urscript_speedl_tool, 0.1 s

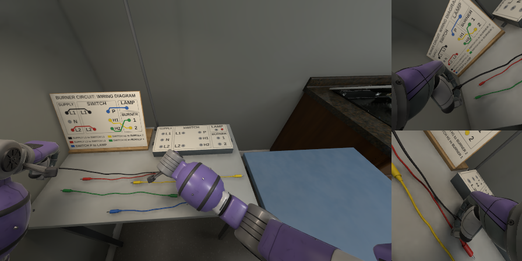R -97 572 330, 18 98 1, -38 5 92, 3, tips 18 34 106, 18 61 108, 6 43 74, -10 40 66. L -438 366 210, -41 91 -9, 23 0 -97, 1, tips 18 -34 106, 19 -56 108, 6 -45 62, -10 -43 55. Base. Head -3 44. Camera 570, 0 69 72, 100 0 0

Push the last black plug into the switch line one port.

speedl(in_tool([0.000, 0.000, 0.000, 0.00, 0.00, 0.00]), a=5) # right
rq_move(253) # right
set_thumb([0.000, 0.000, 0.000]) # right
set_index([0.001, -0.012, 0.001]) # right
set_middle([0.000, 0.000, 0.000]) # right
set_ring([0.000, 0.000, 0.000]) # right
speedl(in_tool([0.000, 0.000, 0.000, 0.00, 0.00, 0.00]), a=5) # left
rq_move(255) # left
set_thumb([0.000, 0.000, 0.000]) # left
set_index([0.000, 0.000, 0.000]) # left
set_middle([0.000, 0.000, 0.000]) # left
set_ring([0.000, 0.000, 0.000]) # left
set_base([0.000, 0.000, 0.00])
set_head([0.00, 0.00])
